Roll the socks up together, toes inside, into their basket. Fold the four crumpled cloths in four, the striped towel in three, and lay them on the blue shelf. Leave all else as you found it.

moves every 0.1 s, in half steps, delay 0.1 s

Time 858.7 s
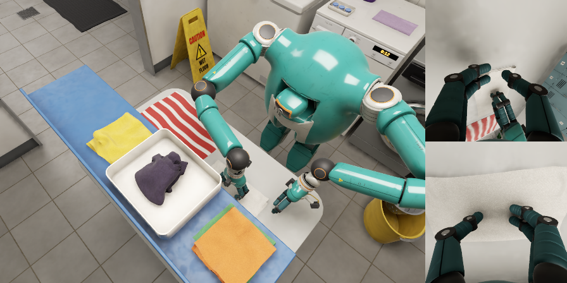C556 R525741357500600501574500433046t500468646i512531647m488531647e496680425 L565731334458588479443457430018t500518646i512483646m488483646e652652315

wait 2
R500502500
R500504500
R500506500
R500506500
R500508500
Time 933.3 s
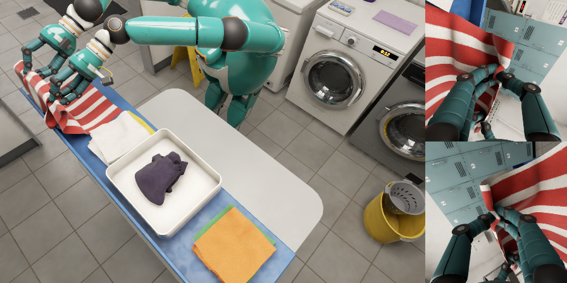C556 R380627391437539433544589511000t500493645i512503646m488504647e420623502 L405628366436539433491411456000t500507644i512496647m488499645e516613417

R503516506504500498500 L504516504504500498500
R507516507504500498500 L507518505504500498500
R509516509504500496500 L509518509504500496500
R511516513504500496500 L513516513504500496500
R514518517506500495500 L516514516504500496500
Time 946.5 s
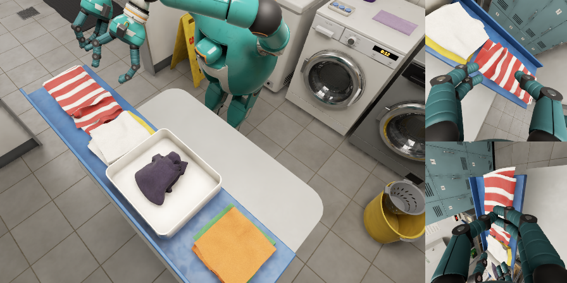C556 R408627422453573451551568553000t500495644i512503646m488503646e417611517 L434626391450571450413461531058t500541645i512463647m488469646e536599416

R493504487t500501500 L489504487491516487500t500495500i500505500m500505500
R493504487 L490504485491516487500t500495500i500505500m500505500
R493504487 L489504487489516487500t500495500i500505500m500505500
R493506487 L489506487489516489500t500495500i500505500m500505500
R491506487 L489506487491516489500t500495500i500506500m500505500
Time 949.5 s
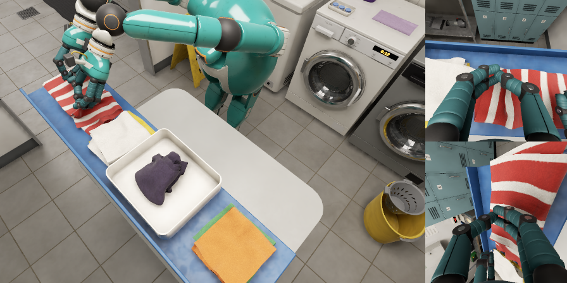C556 R396640401453573451551568553000t500495644i512503646m488503646e423621501 L416637370453573451428500569000t500505644i512498646m488498646e512615419

hold
R500508500 L502504498
R500514500 L502510498
R500518500e494500505 L502512498
R500516500 L502512500t500499500
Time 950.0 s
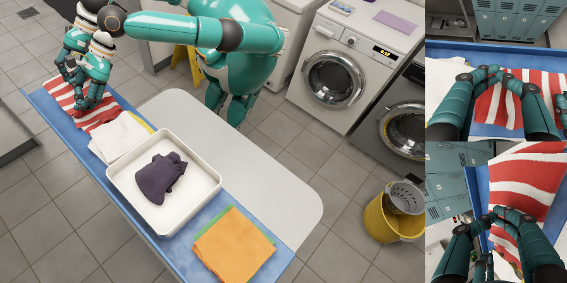C556 R396642401453573451551568553000t500495644i512503646m488503646e422621501 L416638370453573451428500569000t500506644i512497646m488497646e512615418

R500516500 L502512500i500501500m500501500
R500514500 L502510500
R500510500 L500508498t500499500
R500504500
hold
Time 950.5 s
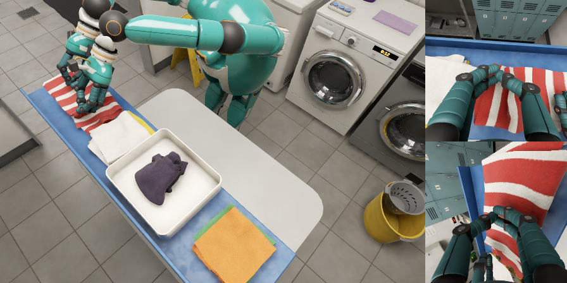C556 R396645401453573451551568553000t500495644i512503646m488503646e421622502 L416641370453573451427500569000t500506644i512498646m488498646e514616417

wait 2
R500502500
R500506500
R500508500t500501500m500499499
R500508500
R500506500
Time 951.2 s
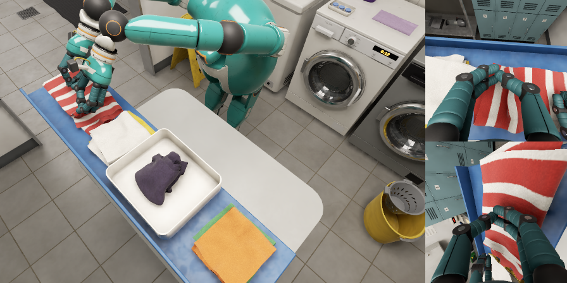C556 R396647401453573451551568553000t500495644i512503646m488503646e420623502 L416641370453573451427500569000t500506644i512497646m488498646e514616417

R500506500m500499500
R500506500
R500506500
R500506500
R498506500t500512494i500490495m500489495
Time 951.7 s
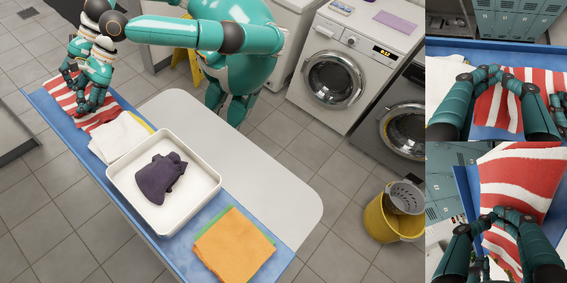C556 R396648401453573451551568553000t500495644i512503646m488503646e420623502 L416641370453573451428500569000t500506644i512497646m488498646e514616417

R498506500t500522487i500481490m500480490
R500506500t500527482i500477487m500476486
hold
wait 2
R500502500 L500502500
R500504500 L500506500
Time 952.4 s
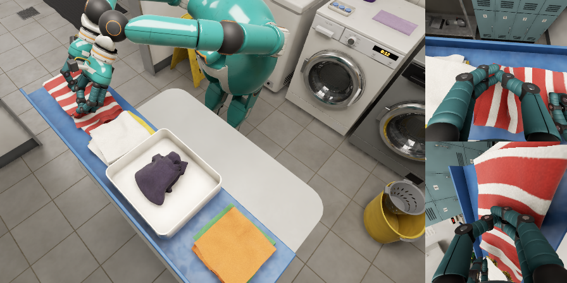C556 R396650401453573451551568553000t500500642i512499644m488498645e419624502 L416641370453573451428500569000t500506644i512497646m488498646e514616417

R500504500 L500510500
R500504500 L500512500
R500504500 L502512500
R500504500 L500512500
R500506500 L500512498
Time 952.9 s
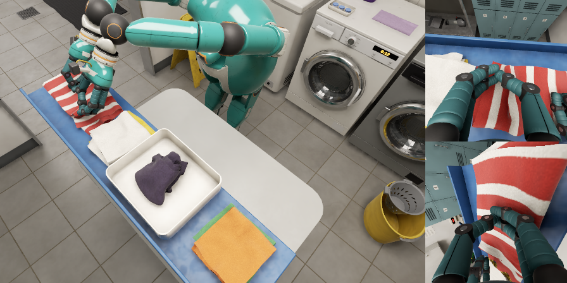C556 R396650401453573451551568553000t500500642i512498644m488498644e419624502 L416643370453573451428500569000t500506644i512497646m488498646e515616416

L500512500
L500510500
R498506500 L500506500
hold
R498506498
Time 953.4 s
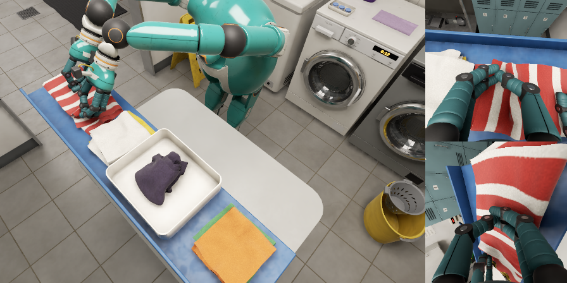C556 R396651401453573451551568553000t500500642i512496644m488496644e419624503 L416646370453573451428500569000t500506644i512497646m488498646e515617415

hold
L498500498
R500508500
hold
hold
L500500500
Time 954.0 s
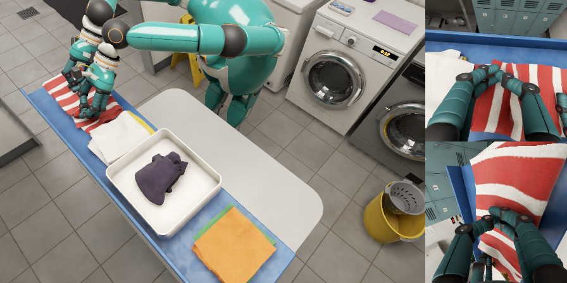C556 R396651401453573451551568553000t500500642i512495643m488495643e419625503 L416646370453573451428500569000t500506644i512497646m488498646e515617415

R498506498 L500502500
hold
R498508498m500483489 L500502500
L500504500
hold
L498504498
hold
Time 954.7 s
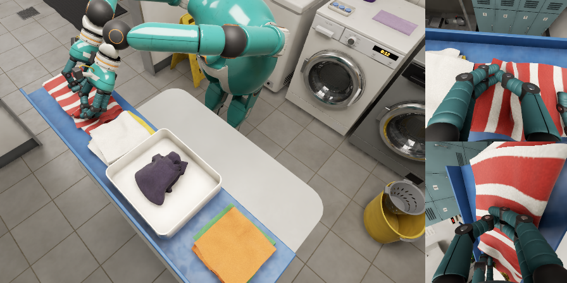C556 R396651401453573451551568553000t500500642i512495643m488495643e419625503 L416647370453573451428500569000t500506644i512497646m488498646e515617414

L498504500
hold
L500504498
hold
hold
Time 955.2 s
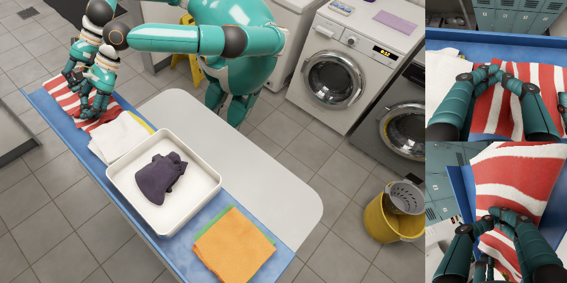C556 R396651401453573451551568553000t500500642i512495643m488495643e419625503 L416648370453573451428500569000t500506644i512497646m488498646e515617414

L500502498t500490495i500510496m500510496
L500504498t500479487i500519490m500518490
Lt500473482i500524486m500523486
L498502500i500522487
L498502500
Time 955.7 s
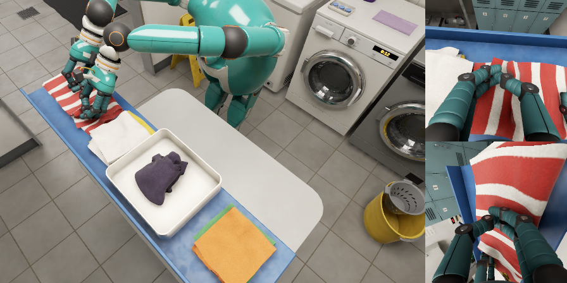C556 R396651401453573451551568553000t500500642i512495643m488495643e419625503 L416648370453573451428500569000t500502642i512502644m488502644e516618414

Li500519488m500519488
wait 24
L500504498
hold
L500504498
R498510498 L498504500
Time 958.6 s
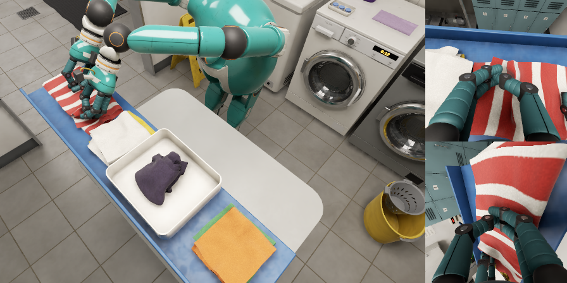C556 R396651401453573451551568553000t500500642i512495643m488495643e419625503 L416649370453573451428500569000t500501642i512503644m488502644e516618414

hold
R498508498 L498504500
hold
L500506498
R498510498 Lt500478485
L498504498
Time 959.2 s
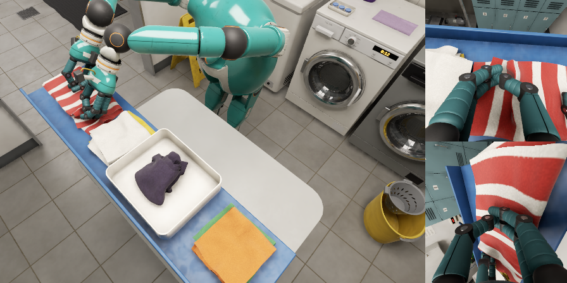C556 R396651401453573451551568553000t500500642i512495643m488495643e419625503 L416649370453573451428500569000t500501642i512503644m488503644e516618413

R498508498 Lm500518489
L500504498
L502504496
L503502494
L503502494
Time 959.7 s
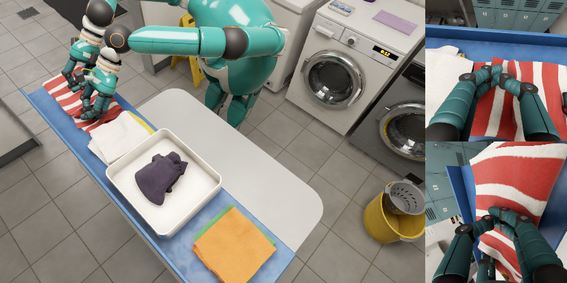C556 R396651401453573451551568553000t500500642i512495643m488495643e419625503 L417649369453573451428500569000t500501642i512503644m488504643e516618413

L503502494
L503504494
R498510498 L503504494
L503502494
R498508498 L503502492
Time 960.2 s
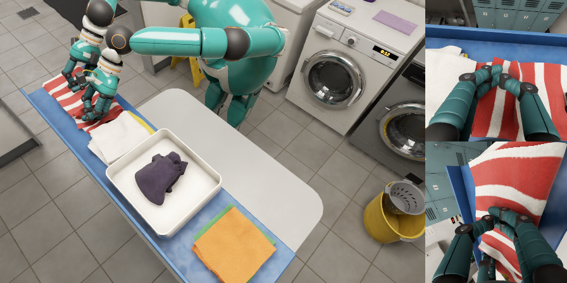C556 R396651401453573450551568553000t500500642i512495643m488495643e419625503 L418649368453573451428500569000t500501642i512503644m488505643e517618412

L505502491
R498510498 L505502491
L503504494
R498508498 L501504494
L503502494
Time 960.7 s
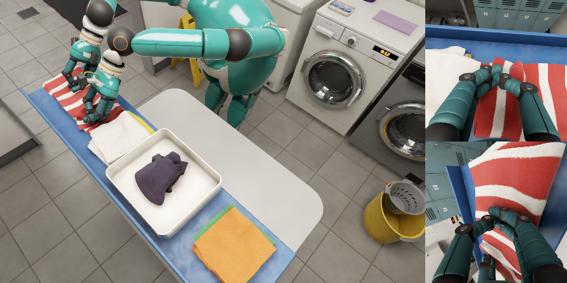C556 R396651402453573450551568553000t500500642i512495643m488495643e419625503 L419649367453573451428500569000t500501642i512503644m488505643e518618412

R498510498 L503502494
L503502494
R498508498 L503504494
L503502494
R498510498
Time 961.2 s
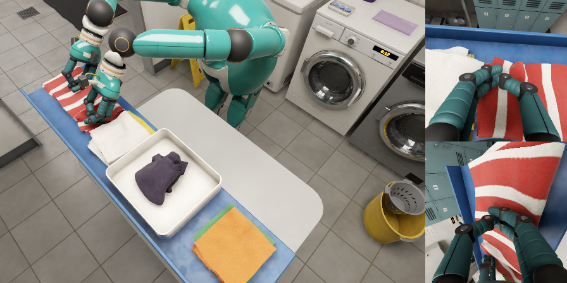C556 R396651401453573450551568553000t500500642i512495643m488495643e419625503 L420650366453573451428500569000t500500642i512503644m488505643e519618411

hold
R498508498
hold
R498510498
hold
hold
R498508498
R498510498 L498504498
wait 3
R498508498
R498510498
hold
hold
R498508498
hold
R498510498
hold
R498508498
hold
R498510498
hold
R498508498
hold
R498510498
L500502498
L502502496
hold
R498508498 L501504494
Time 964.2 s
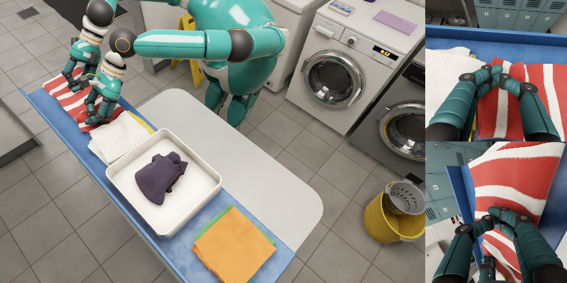C556 R396651401453573450551568553000t500500642i512495643m488495643e419625503 L421650365453573451428500569000t500500642i512503644m488505643e520618411

L501504494
R498510498 L503504494
hold
R498508498 L502502496
L502504496
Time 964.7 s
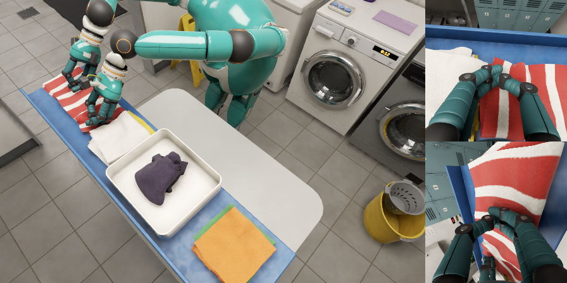C556 R396651402453573450551568553000t500501642i512495643m488495643e419625503 L421650365453573451428500569000t500500642i512503644m488506642e520618410

R498510498
hold
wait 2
R498500498 L500494498
R498492498 L500486498m500515491
R500484498 L498478500
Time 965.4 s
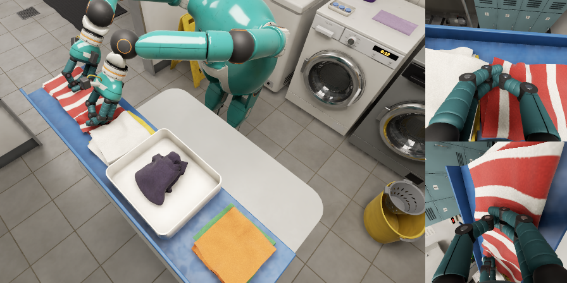C556 R396651401453573451551568553000t500501642i512495643m488495643e419625502 L422649364453573451427500569000t500500642i512503644m488506642e521618410

R502478502 L498476504
R502476502 L501478506
R500476502 L500478504
R502476502t500504499i500501500m500501500 L498476504t500490495i500507496m500504497
R502474504 L500474504t500494497i500503498m500500499
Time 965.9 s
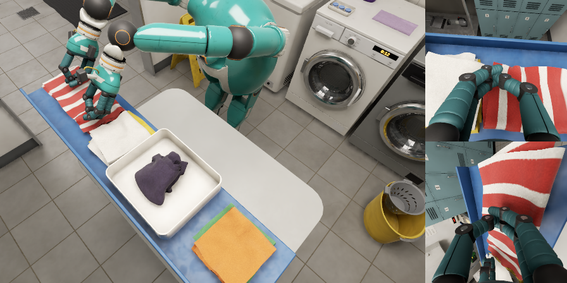C556 R396645402453573451551568553000t500501642i512495643m488495643e420623502 L422643365453573451428500569000t500500642i512503644m488506643e520616412

R505472506t500505498i500499499m500499499 L503474508t500498498i500500499m500498500
R505470510t500502499i500500499m500500499 L505472510t500501499i500499500m500497501
R506470513t500498501i500503501m500503501 L506472513t500504501i500497501m500495502
R506470517t500497501 L508472515t500505502i500496502m500494503
R508470519t500496501i500503502m500503501 L508474517t500505502
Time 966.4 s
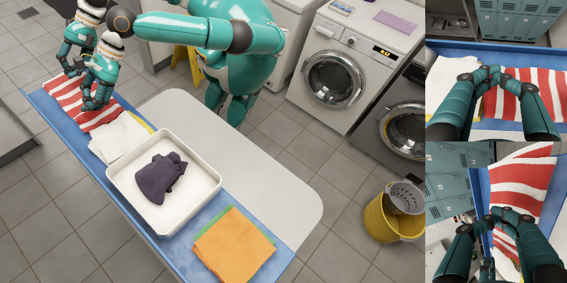C556 R397638403453573451551568553000t500501642i512499644m488499644e422619503 L422636367453573451427500569000t500502642i512500645m488502644e519613414

R508472521t500493502i500505502m500505502 L510476517t500506501m500494502
R508476521e500478518 L512476519m500494502
R509478523t500494502e498480520 L512480517i500496501m500493502
R509478523t500494501 L512482517t500506502m500492503
R508480521 L512482519
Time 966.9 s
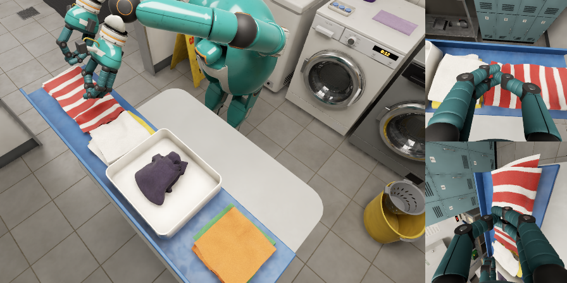C556 R400630410453573451551568553000t500499642i512500644m488500645e422614507 L425629372453573451427500569000t500503641i512499645m488502643e522609415

R506486521502500500500i500506502m500506502 L510490517t500506502m500492504
R506486519t500494502 L510490515t500507502
R506486517t500494502i500507503 L510488515i500495502m500491504
R506488517t500493502m500507503 L509490513t500507502
L505496510t500507502
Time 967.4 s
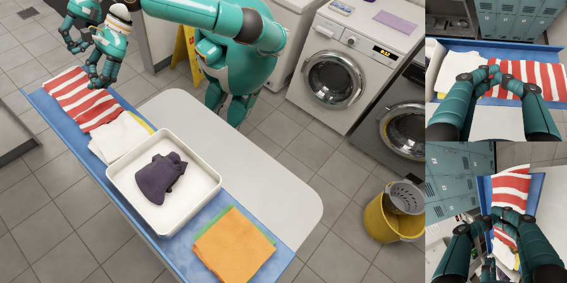C556 R402625415453573451551568553000t500499641i512499644m488499644e421612511 L428624376453573451427500569000t500504641i512498645m488502644e526606416

R500500504t500493502i500508503
Rt500493502m500508503 Li500501500
Lt500502501m500497501
R500500500t500492503i500509504m500509504 Lt500510502i500489500m500487501
R502498502t500478508i500525509m500525509 L504498502t500517502i500481500m500480500
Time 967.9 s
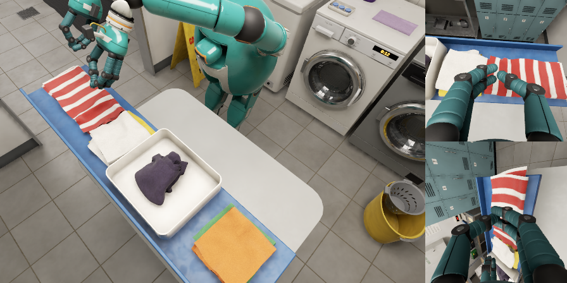C556 R402624417453574451551568553000t500498640i512499644m488499644e420611513 L429624377453573451427500569000t500510642i512495647m488494647e526605416

R503498506t500445510i500555511m500550511 L509498505t500523502i500475500m500474500
R503498508t500432504i500564504m500567502 L511496507t500525501i500472500m500473500
R503498510t500446497i500549496m500551496 L509496507t500526501i500471500m500473500
R503496510t500472494i500532491m500534491 L509496507498502500500t500527501i500471500m500473500
R503496510t500488495 L511496507t500527500i500471500m500472499
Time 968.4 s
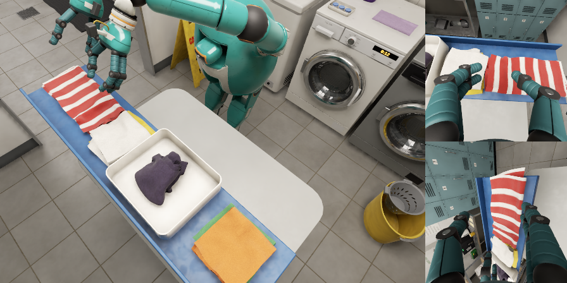C556 R403624418453574451551568553110t500434649i512560653m488562653e420611514 L431623379453573451427500569060t500540645i512463647m488462648e529604415

R503498510t500496498i500509497m500507497 L513496507500500502500t500527499i500473499m500472499
R503498510i500503499m500502499 L513496507t500518500i500483500m500483500
R503498512t500500501 L511496509t500509500i500489499m500489499
R503496512t500501501i500498500m500499500 L513496509498500500500t500503500m500497499
R504496514 L513496509
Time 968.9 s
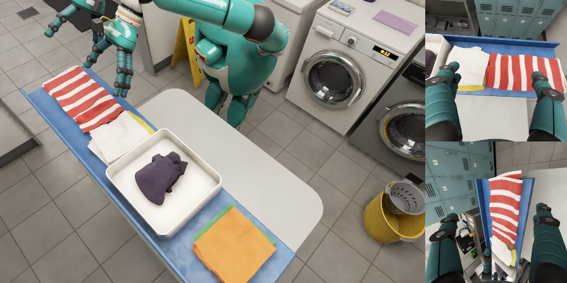C556 R404623421453573451551568553126t500423645i512576647m488576647e419610516 L434622381452572450428500569126t500574646i512428647m488427647e533603414

R506496513t500501500 L515496508
R506498513m500500499 L515494508
R504498514t500501500i500500499m500499499 L517494510
R504498516 L517496510498500502500
R506496517 L517496510
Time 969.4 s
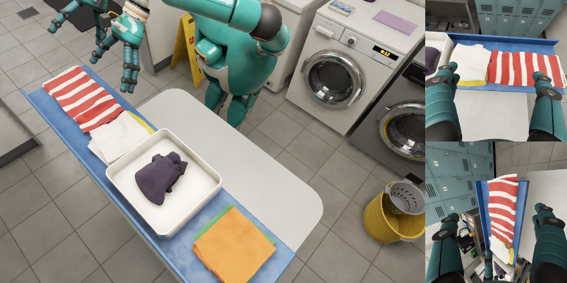C556 R405622425453573451551568553126t500424646i512574647m488574647e417610519 L438620383452572450428500569126t500575645i512426647m488426646e537601414

R506496517 L519496510
R504498518 L519494512
R504498518 L519496512
R506498519 L519496510498500500500
R506498519 L521496510498500502500e526492501
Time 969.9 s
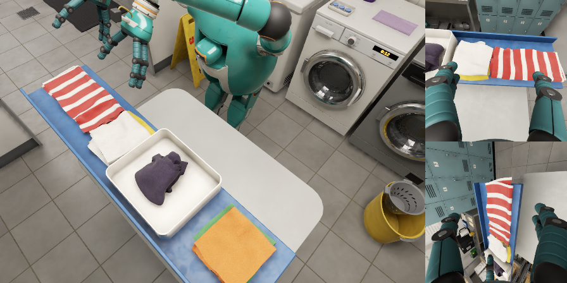C556 R407621429453573451551568553126t500425646i512574646m488574646e416609523 L443619386451571449428500569126t500575645i512426647m488426646e543600413

R506500519e496494523 L521496512
R506500521 L521498512
R506496521 L521496512498500500500
R504502520 L521500510
R504500520 L521498510
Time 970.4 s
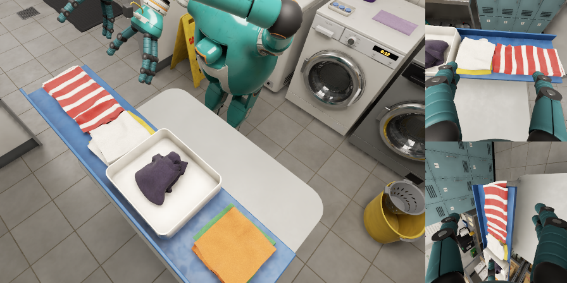C556 R409621435453573451551568553126t500425646i512574646m488574646e415608528 L449618389450569448428500569126t500575645i512426647m488426646e549598413

R506500521 L521498510500500502500
R506500521 L521498512
R506500521 L521498512
R506500521 L519498510
R504500520 L519498508498500500500
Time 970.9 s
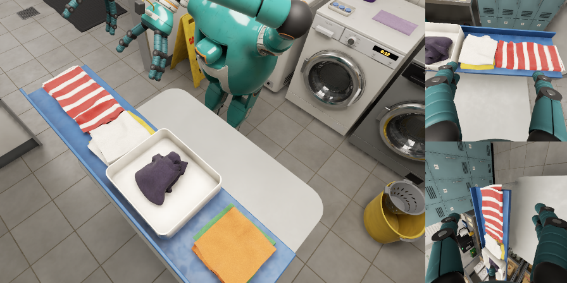C556 R410621441453573451551568553126t500425646i512574646m488574646e413608533 L455618392449569448428500569126t500575645i512426647m488426646e555598412

R506500519 L519498508
R506502519 L519498508
R504502520 L519500508
R504502518 L519500506
R506500515 L517500506500500500500
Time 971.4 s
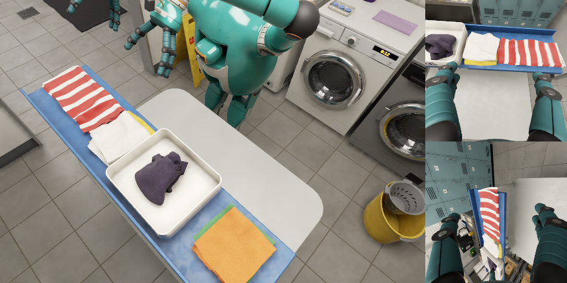C556 R412621446453573451551568553126t500425646i512574646m488574646e412609537 L460617394449568447428500569126t500575645i512426647m488426646e560598411

R506500515 L517498506
R504500516 L515498506
R504502516 L513500505
R504502516 L513500505498500502500
R502502514 L515500504
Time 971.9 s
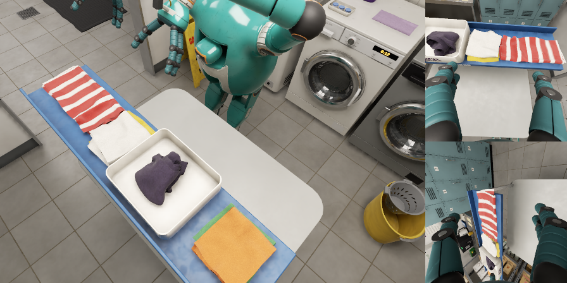C556 R413621450453573451551568553126t500425646i512574646m488574646e411609540 L464617396449568447428500569126t500575645i512426647m488426646e564598411

R504502514 L515500504
R503502512 L513500505
R503502512 L511500505
R503502512 L511500505
R503500512 L510500503
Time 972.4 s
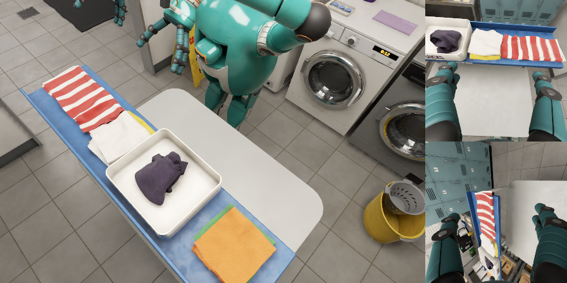C556 R414622454453573451551568553126t500425646i512574646m488574646e411609543 L468617397448567447428500569126t500575645i512426647m488426646e567599411

L508500501
R500500502
L500500500
R500500500
hold
